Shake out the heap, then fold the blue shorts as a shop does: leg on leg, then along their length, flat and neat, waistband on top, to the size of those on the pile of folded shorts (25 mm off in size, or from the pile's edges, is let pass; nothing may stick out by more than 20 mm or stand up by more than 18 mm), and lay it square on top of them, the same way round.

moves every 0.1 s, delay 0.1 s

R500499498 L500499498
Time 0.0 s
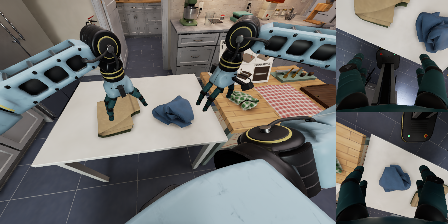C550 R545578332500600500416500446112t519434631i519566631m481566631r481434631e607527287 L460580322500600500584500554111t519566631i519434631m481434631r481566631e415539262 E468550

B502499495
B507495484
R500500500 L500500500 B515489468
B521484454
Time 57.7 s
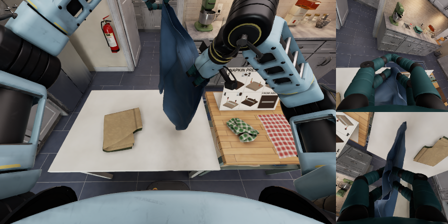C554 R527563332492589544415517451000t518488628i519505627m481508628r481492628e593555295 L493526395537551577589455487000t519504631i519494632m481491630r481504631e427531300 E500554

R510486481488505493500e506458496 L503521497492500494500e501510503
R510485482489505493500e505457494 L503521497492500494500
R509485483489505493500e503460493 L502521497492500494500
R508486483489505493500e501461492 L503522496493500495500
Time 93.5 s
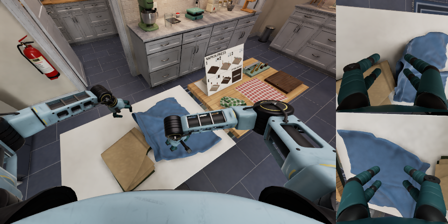C554 R517642308515598512422520441050t518467632i519533631m481533631r481467631e583573297 L431641353509596527586479547050t519534631i519467631m481467631r481534631e387567275 E500554

R542482525497502503500 L501488498496499503500r500500501e504493508
R540483524498502503500e536480486 L501491499r500500501
R540483523498502503500 L501492499
R539484522498503504500 L501493499
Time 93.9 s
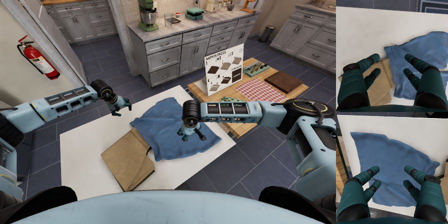C554 R531636317511599509420514442051t518466632i519534631m481534631r481466631e596566292 L431638353506597523586483548051t519534631i519466631m481466631r481535631e388564277 E500554

R540484522498503503500 L500493499
R541485522498503503500 L500494499
R541485523498502503500 L500494499
R541486523498502503500 L501495499
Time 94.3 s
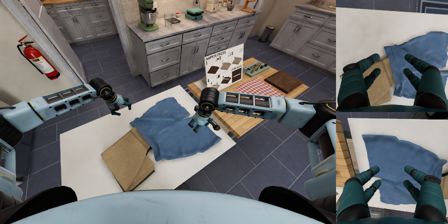C554 R544631325507600506417509445051t518466632i519534631m481534631r481466631e606562285 L431636353506597523586483548051t519534631i519466631m481466631r481535631e388564277 E500554

R541487524498502503500 L501495499
R542488524498502503500
R542489524498502503500 L500497498
R542490523498502503500
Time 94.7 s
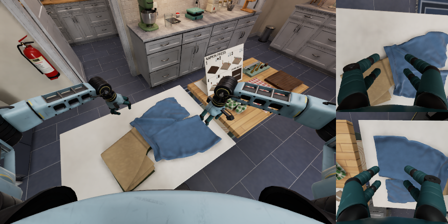C554 R559627334503600502416504446051t518466632i519534631m481534631r481466631e611559280 L431635353506597523586483548051t519534631i519466631m481466631r481535631e387563277 E500554

R536492520498502503500 L500498499
R529494516499502502500
R517497509
R508498504
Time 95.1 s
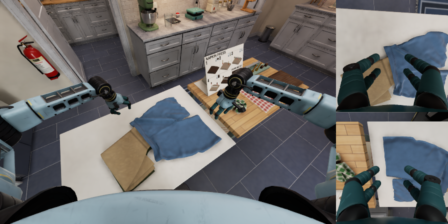C554 R569624340500600500414500448051t518466632i519534631m481534631r481466631e613558278 L431634353506597523586483548051t519534631i519466631m481466631r481535631e387563277 E500554

R502499500
R500499499500500500500
hold
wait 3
L499499498
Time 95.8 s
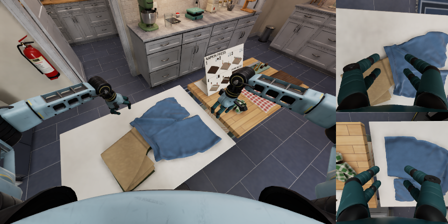C554 R570624341500600500414500448051t518466632i519534631m481534631r481466631e613558278 L431634353506597523586483548051t519534631i519466631m481466631r481535631e387563277 E500554

R499499498
L499500499
hold
R500500499
hold
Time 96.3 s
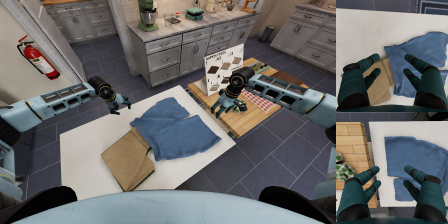C554 R570624340500600500414500448051t518466632i519534631m481534631r481466631e613558278 L430634353506597523586483548051t519534631i519466631m481466631r481535631e387563276 E500554

hold
B502498503
B506491513
B513480526
B520470539
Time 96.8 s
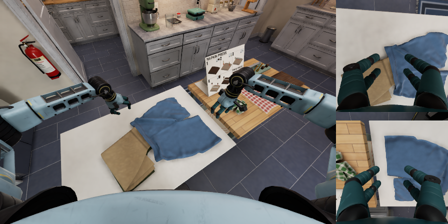C554 R570624341500600500414500448051t518466632i519534631m481534631r481466631e615558281 L431634353506597523586483548051t519534631i519466631m481466631r481535631e389563277 E500554

B527462550
B532456560
B536451567
B538449570
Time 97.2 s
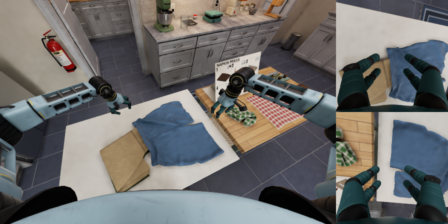C554 R570625341500600500414500448051t518466632i519534631m481534631r481466631e614558283 L430634353506597523586483548051t519534631i519466631m481466631r481535631e388563276 E500554

B538448571
B537450569
L499499498 B534454563
B530459555
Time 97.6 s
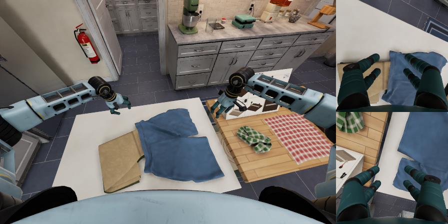C554 R569625341500600500414500448051t518466632i519534631m481534631r481466631e613558282 L430634353506597523586483548051t519534631i519466631m481466631r481535631e388563276 E500554

B524466546
B517475534
B510485520
hold
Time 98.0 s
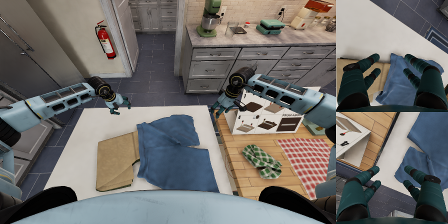C554 R569625340499600500414500448051t518466632i519534631m481534631r481466631e612558277 L430634352506597523586483548051t519534631i519466631m481466631r481535631e386563275 E500554

hold
hold
hold
hold
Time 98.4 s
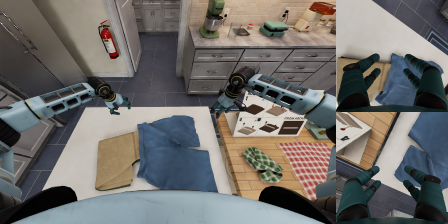C554 R570624340500600500414500448051t518466632i519534631m481534631r481466631e614558278 L431634353506597523586483548051t519534631i519466631m481466631r481535631e388563277 E500554

hold
hold
hold
hold
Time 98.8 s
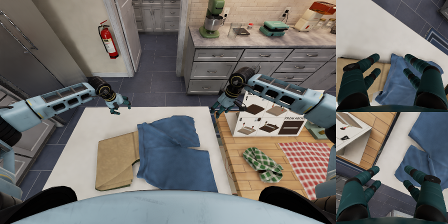C554 R569625340500600500414500448051t518466632i519534631m481534631r481466631e613558277 L430634353506597523586483548051t519534631i519466631m481466631r481535631e387563276 E500554

hold
hold
hold
R500501499 L500500499
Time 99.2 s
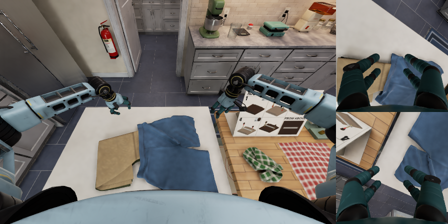C554 R570624340500600500414500448051t518466632i519534631m481534631r481466631e613558278 L430634353506597523586483548051t519534631i519466631m481466631r481535631e387563276 E500554

R500505499e499506501 L500505499e501506501
R500513498e499514501 L500513498e501514501
R500522499e499522501 L500522499e502522502
R500529499e498526502 L500529499e502527502
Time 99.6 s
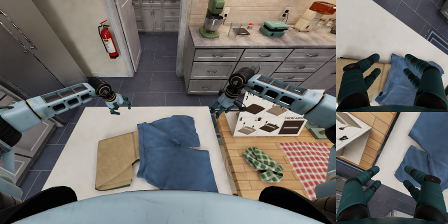C554 R570625340500600500414500448051t518466632i519534631m481534631r481466631e613560278 L430635353506597523586483548051t519534631i519466631m481466631r481535631e387565277 E500554

R500530499e498527502 L500530499e502528502
R500527499e499526501 L500527499e501526501
R500524499e499525501 L500524499e501525501
R500522499e499525501 L500522499e501524501
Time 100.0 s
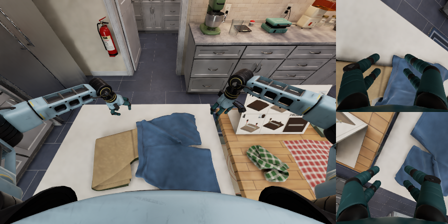C554 R570626340500600500414500448051t518466632i519534631m481534631r481466631e613560278 L430636353506597523586483548051t519534631i519466631m481466631r481535631e387565276 E500554

R500522499e499524501 L500522499e501524501
R500521499e499523501 L500521499e501523501
R500516499e500521501 L500516499e500521501
Le500514501
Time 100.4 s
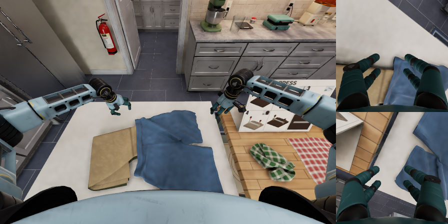C554 R570626341500600500414500448051t518466632i519534631m481534631r481466631e613560278 L430636353506597523586483548051t519534631i519466631m481466631r481535631e387565277 E500554

hold
hold
R500500498
hold
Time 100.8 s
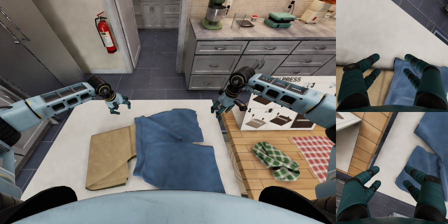C554 R570624341500600500414500448051t518466632i519534631m481534631r481466631e613558278 L430634353506597523586483548051t519534631i519466631m481466631r481535631e387563276 E500554

hold
R496502502500498500500 L502501499499496500500r500499500
R492504506500495500500t500501500i500499500m500499500r500501500 L503501498498492500500t500499500i500502500m500502500r500498500
R487506511500492500500 L505502498497487499500i500501500m500501500r500499500
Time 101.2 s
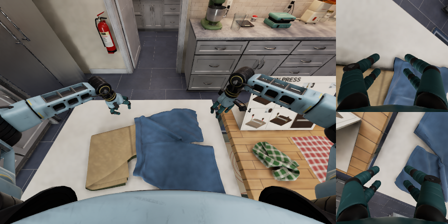C554 R569625341500600500416500446051t518466632i519534631m481534631r481466631e612558279 L431634353505597522584484552051t519534631i519467631m481466631r481534631e388563277 E500554

R484508515500489500500 L507503499497484499500r500499500
R482509517500488500500m500499500 L508503499496482499500t500496499i500507499m500506499r500493499
R481509517501488500500t500501500i500499500r500501500 L508503499496481499500t500499500i500501500m500501500r500499500
R480509517501488500500t500505499i500493499m500493499r500507499 L508502498496481499500t500496500i500506499m500506499r500494499
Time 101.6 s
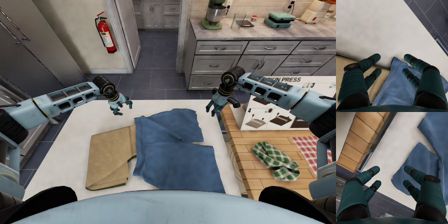C554 R563628347500600499424499435050t518467632i519533631m481533631r481467631e606560285 L433636352502598519571485569044t519531631i519470631m481469631r481530631e390564280 E500554

R480509517501488500500t500501500i500499500m500499500r500501500 L508502498496480498500t500500501i500499500m500500501r500501500
R481509517501488500500t500501500i500499500m500499500r500501500 L508503498496480498500m500499500
R481509516501488500500 L508503498496481499500t500501500m500499500r500501500
R481509516501488500500 L508503498495481499500
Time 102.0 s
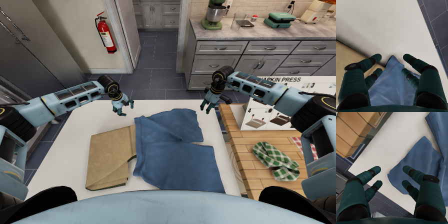C554 R556631353500600500434499425045t518469631i519530631m481531631r481470631e599562291 L436637352500599514552488584044t519531631i519470631m481470631r481530631e393566282 E500554

R481509517501487500500t500501500i500498500m500498500r500502500 L507502498495481499500t500499500i500501500m500501500r500499500
R481509517501487500500i500499500m500499500r500501500 L508502498496481499500i500501500
R481508517501488500500i500499500m500499500r500501500 L508503498496481499500
R481508517501488500500t500501500m500499500 L508503498496481499500t500496499i500506499m500506499r500494499
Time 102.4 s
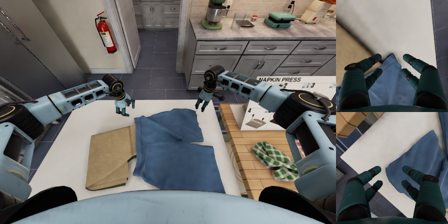C554 R549635360500600500446499416043t518470631i519529631m481530631r481470631e590564296 L439638351499600508531492595043t519530631i519470631m481470631r481530631e396567285 E500554

R481509517501488500500i500499500r500502500 L507503498496480499500t500499500i500500501m500500501r500499500
R481509517501488499500t500505499i500493499m500493499r500507499 L508503499496480498500t500496499i500505499m500505499r500495499
R481509516501488499500t500501500i500499500m500499500r500501500 L507503499496481499500t500499500i500501500m500501500r500499500
R484507514501490500500t500501500 L507502498496484499500t500500501i500499500m500499500r500501500
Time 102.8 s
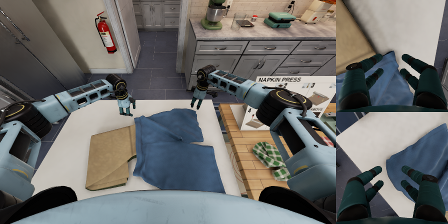C554 R542638366500600499459500409037t518473631i519526631m481526631r481474631e578566300 L441639351499600503508497600036t519527631i519474630m481474630r481526630e399568287 E500554

R487505511501492500500i500502500m500501500r500498500 L505501498497487499500t500501501m500498501r500502501
R493503506501495500500 L504500498
hold
L501500499500499500500
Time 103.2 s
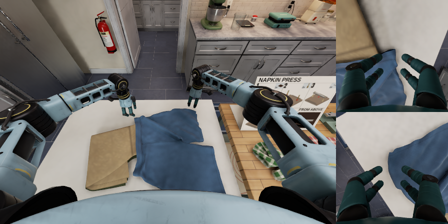C554 R539640369500600500466500406039t518473631i519528631m481527631r481472631e572567301 L443640351500600500496500600039t519528632i519472631m481472631r481528631e401569288 E500554

hold
R500499498500500500500
hold
hold
hold
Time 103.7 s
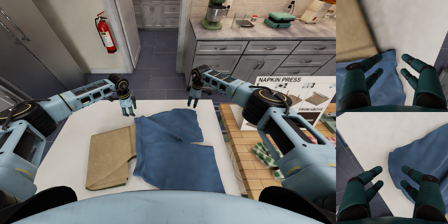C554 R539640369500600500466500406039t518473631i519528631m481527631r481472631e571567302 L443640351500600500496500600039t519528632i519472631m481472631r481528631e401569288 E500554

hold
R501499498
R502499498
hold
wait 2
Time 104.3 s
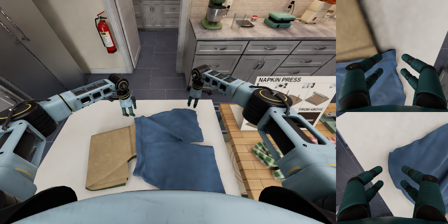C554 R539640369500600500466500406039t518473631i519528631m481527631r481472631e572567302 L443640351500600500496500600039t519528632i519472631m481472631r481528631e401569288 E500554

hold
R500504498e496505501 L500504499e502503502
R500513498e496513501 L500512499e502511502
R500522498e496522501 L501522499e503520502
R501528499e495527500 L501528499e503526502
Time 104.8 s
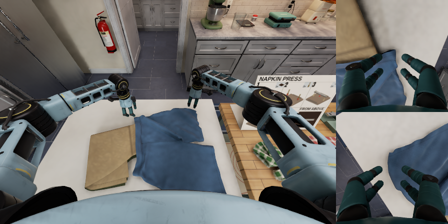C554 R539640369500600500466500406039t518473631i519528631m481527631r481472631e571567302 L443640351500600500496500600039t519528632i519472631m481472631r481528631e401569288 E500554

R501528499e495528500 L501529499e503527501
R500526499e496526500 L500526499e502526501
R500519498e499523501 L500519498e501524501
Re499515502
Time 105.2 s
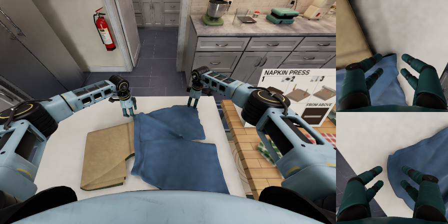C554 R539641369500600500466500406039t518473631i519528631m481527631r481472631e571567302 L443641351500600500496500600039t519528632i519472631m481472631r481528631e401569288 E500554

hold
hold
R501500498 L500500499
hold
hold
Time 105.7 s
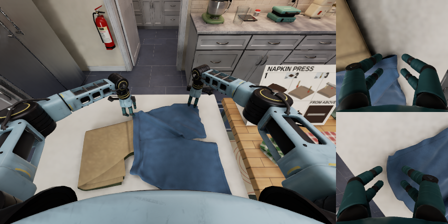C554 R539640369500600500466500406039t518473631i519528631m481527631r481472631e572567302 L443640351500600500496500600039t519528632i519472631m481472631r481528631e401568288 E500554

R501505499 L501505499
R501509499 L502509499
R500513498 L502513499
R500514498 L502513500
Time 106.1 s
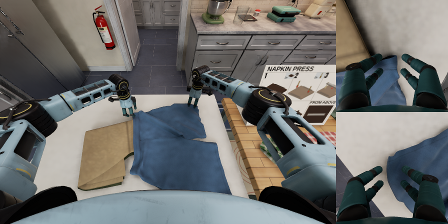C554 R539642369500600500466500406039t518473631i519528631m481527631r481472631e571568302 L443642351500600500496500600039t519528632i519472631m481472631r481528631e402570288 E500554

R500514498 L502514500
R501513499 L502513499
R501509498 L501509499
hold
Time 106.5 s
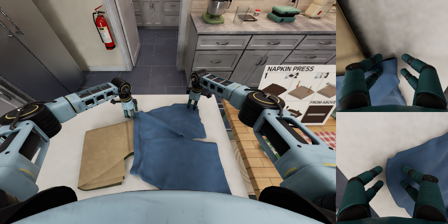C554 R539647369500600500466500406039t518473631i519528631m481527631r481472631e568570301 L443647351500600500496500600039t519528632i519472631m481472631r481528631e403572289 E500554

hold
hold
hold
R501500499 L500500499
R500502499 L500501499
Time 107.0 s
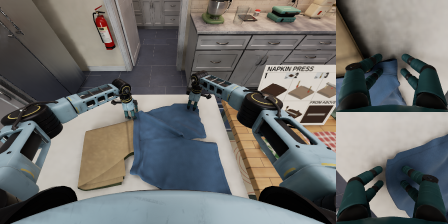C554 R539647369500600500466500406039t518473631i519528631m481527631r481472631e568570301 L443647351500600500496500600039t519528632i519472631m481472631r481528631e403572289 E500554

R500502498
R500503498
R501503498m500501500 L501500498
R501503498
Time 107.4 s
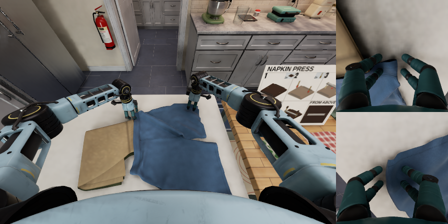C554 R539648369500600500466500406039t518473631i519528631m481527631r481472631e568571301 L443648351500600500496500600039t519528632i519472631m481472631r481528631e403572289 E500554

R501503498 L501501499
Rt500504500i500496500m500497501r500504500 Lt500496500i500504501m500504500r500496500
Rt500506499i500492499m500493499r500508498 Lt500494498i500507499m500509498r500492498
R501502499t500503500i500497500m500497500r500504500 Lt500497500i500504500m500504500r500497500
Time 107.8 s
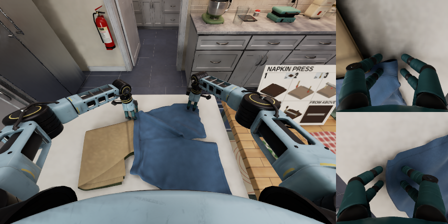C554 R539649369500600500466500406033t518476631i519525631m481525631r481475631e567571302 L444648352500600500496500600033t519524631i519475631m481475631r481525631e404572289 E500554

Rt500506498i500491498m500490498r500509498 Lt500494499i500508498m500509498r500491498
Rt500503501i500497501m500497501r500503501 L500501500t500497500i500504500m500503500r500497500
Ri500497501m500497501 Lt500495499i500508498m500508498r500492498
Rt500504499i500493499m500493499r500507499 Lt500499501i500500501m500501501r500500501
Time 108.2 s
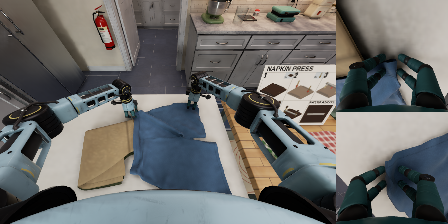C554 R539649370500600500466500406024t518480631i519521631m481521630r481480631e567571302 L443648352500600500496500600021t519520630i519482630m481480630r481519630e404572289 E500554

Rt500514495i500479492m500479493r500522492 Lt500495499i500506498m500508498r500493498
R501503499t500521491i500469485m500469486r500531485 Lt500497501i500502502m500502501r500499502
Rt500519491i500473485m500472485r500527484 Lt500496499i500506499m500506499r500495499
R501501498t500511495i500484492m500481491r500518491 L500500499t500490496i500516494m500517494r500485494
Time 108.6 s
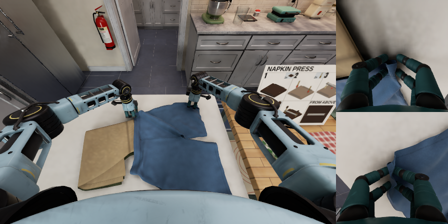C554 R539649369500600500466500406000t518491627i519506626m481509627r481493627e567571301 L443648352500600500496500600013t519515631i519485630m481483630r481515630e404572289 E500554

R501501498t500508497i500489495m500486494r500513494 L500501499t500498499i500503499m500504499r500497499
Rt500506498i500492497m500490496r500510496 Lt500495498i500507497m500508497r500492497
R501502498t500504500i500495499m500492498r500507498 Lt500506503i500491504m500493503r500508504
Rt500502500i500497500m500495499r500504499 L501501499m500492503r500509504
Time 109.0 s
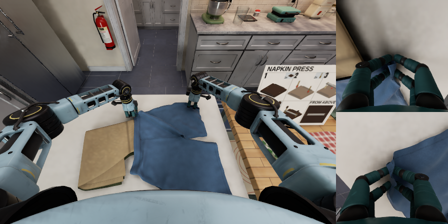C554 R539649369500600500466500406000t518490628i519507627m481509628r481493628e567571301 L443649352500600500496500600002t519511629i519493628m481489629r481510629e404572289 E500554

Rt500501501i500499501m500497500r500502500 Lt500505502m500492503r500510504
Rt500503500i500497500m500495499r500504499 Lt500497500i500500501m500499502r500499501
Rt500508497i500489495m500487495r500513495 Lt500495499i500507498m500504499r500491497
Rt500512495i500484492m500483492r500518492 Lt500488495i500519491m500516493r500478490
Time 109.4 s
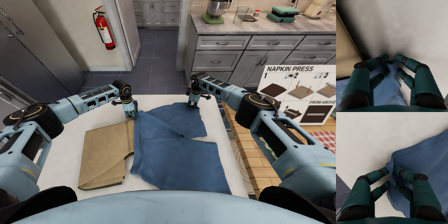C554 R539649370500600500466500406000t518491629i519507628m481509628r481492628e567571302 L443649352500600500496500600008t519512630i519488631m481488630r481514631e404572289 E500554

Rt500511495i500486493m500484493r500516493 Lt500483491i500527485m500526486r500471484
Rt500513494i500483491m500481491r500519490 Lt500499502i500499503m500496503r500503502
Rt501520489i500473482m500471482r500529481 Lt500502503i500497504m500494503r500505502
Rt501521488i500471481m500469480r500530480 Lt500500502i500498503
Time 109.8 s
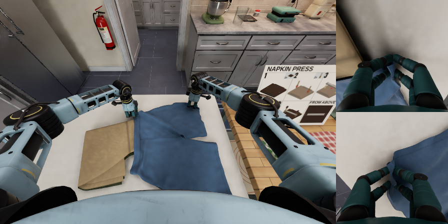C554 R539649370500600500466500406000t518491629i519507628m481509629r481493629e567571302 L443649352500600500496500600000t519509631i519494630m481491630r481511630e404572289 E500554

Ri500471480m500469479r500530478 Lt500496501i500503501
R501502498 Lt500495500i500504500
Lt500495500i500505500
Lt500493499i500506499
Lt500490495i500514493m500510496r500488495
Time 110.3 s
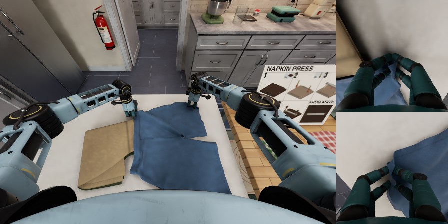C554 R539649370500600500466500406000t518491629i519506628m481509629r481493629e567571302 L443648352500600500496500600000t519507632i519494632m481490630r481513631e404572289 E500554

Lt500481488i500528482m500524487r500474486
Lt500473482i500538470m500534477r500465477
hold
hold
R503498499500498500500 L501497499
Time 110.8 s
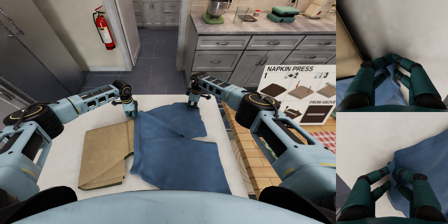C554 R539649370500600500466500406000t518491629i519506628m481509629r481493629e567571302 L443649352500600500496500600000t519504631i519495632m481493629r481508629e404572289 E500554

R506494499500496500500 L502493499500501500500
R510487499500493500500 L504488498500502501500
R512480499500491500500 L505483497500502501500
R512476499500489500500 L506481496500502500500
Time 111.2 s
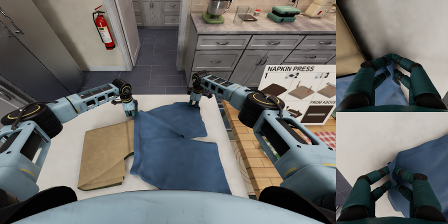C554 R542645369500600500473500404000t518491629i519506628m481509629r481493629e571569301 L444645351500600500497500600000t519504631i519495632m481493629r481508629e403571289 E500554

R512474499500489500500 L506481496500502500500
R511473498499489499500 L506482496499502499500
R511472498499490498500 L506483496499502498500
R510471496499490496500 L507483496500502498500
